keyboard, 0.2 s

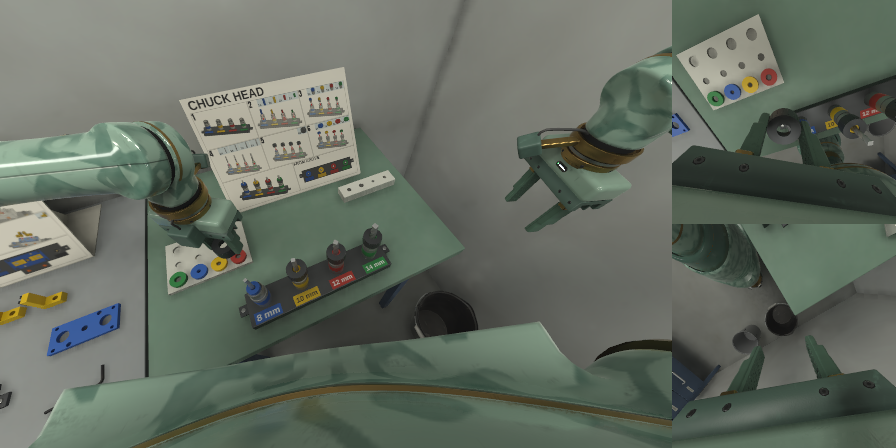R 342 326 243, 0 100 0, -11 0 99, 58. L -212 379 200, 0 100 1, 99 0 -16, 41. Base. Camera 542, 0 84 55, 100 0 0

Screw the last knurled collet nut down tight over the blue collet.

L> d29 r10 s23 q7 x9
